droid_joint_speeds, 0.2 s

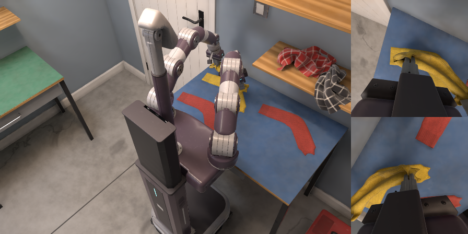R joints -33 49 11 66 -19 51 83, 537 58 884, 20 -17 -97, -62 -78 1, 2. L joints 11 45 13 72 0 35 0, 605 296 884, 26 5 -97, 20 -98 1, 2. Torso joints 655. Base. Camera -498 -601 2066, 41 51 -76, 70 -70 -9

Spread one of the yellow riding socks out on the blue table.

[0.04, 0.26, -0.01, -0.20, -0.07, -0.05, 0.01, 1.00, -0.05, 0.19, 0.03, -0.13, -0.06, -0.18, 0.09, 1.00, 0.000, 0.000, 0.000, 0.00]
